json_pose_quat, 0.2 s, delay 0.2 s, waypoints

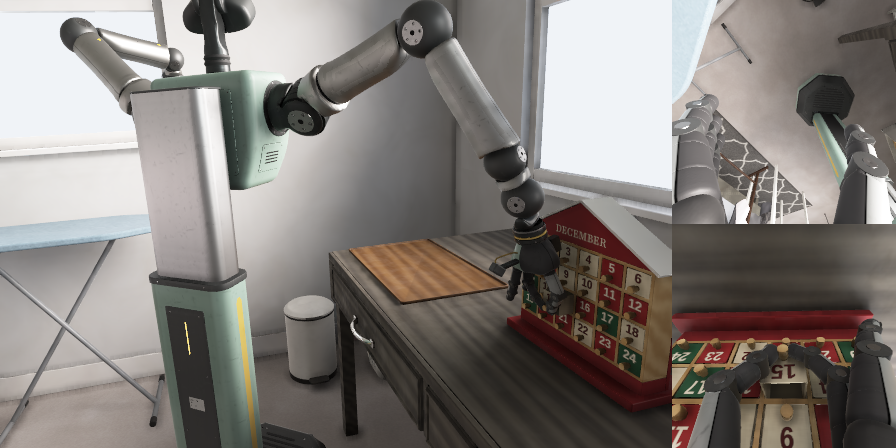R 13 -773 898, 15 -22 -96, 75 66 -3, 7, tips 0 -14 145, 23 83 143, 0 10 146, -23 87 141. L 359 430 1197, 0 0 -100, 0 -100 0, 126, tips 0 76 145, 23 -74 147, 0 -74 147, -23 -74 147. Base. Camera -940 -756 1303, 88 41 -24, 40 -91 -5
{"right": {"position": [0.013, -0.773, 0.898], "rotation": [0.117, 0.409, 0.902, -0.069], "gripper": 0.007, "thumb": [0.000, -0.014, 0.145], "index": [0.023, 0.083, 0.143], "middle": [0.000, 0.010, 0.146], "ring": [-0.023, 0.087, 0.141]}, "left": {"position": [0.359, 0.430, 1.197], "rotation": [0.000, 1.000, 0.000, -0.001], "gripper": 0.126, "thumb": [0.000, 0.076, 0.145], "index": [0.023, -0.074, 0.147], "middle": [0.000, -0.074, 0.147], "ring": [-0.023, -0.074, 0.147]}, "base": [0.000, 0.000, 0.000]}

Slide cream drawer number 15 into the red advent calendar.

{"right": {"position": [0.014, -0.774, 0.899], "rotation": [0.113, 0.413, 0.901, -0.066], "gripper": 0.000, "thumb": [0.000, -0.004, 0.140], "index": [0.023, 0.088, 0.140], "middle": [0.000, -0.006, 0.139]}, "base": [0.000, -0.001, 0.000]}
